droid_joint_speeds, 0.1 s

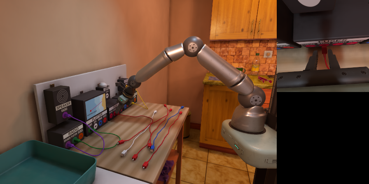R joints 9 44 -7 84 1 21 8, 729 -182 55, 48 -19 -86, -36 -93 0, 26. Torso joints 503. Base. Camera 569 856 454, 3 -96 -26, -100 -3 -1

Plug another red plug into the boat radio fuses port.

[0.10, -0.39, 0.42, 0.35, -0.06, -0.01, -0.47, 0.76, -0.001, 0.000, 0.000, 0.00]
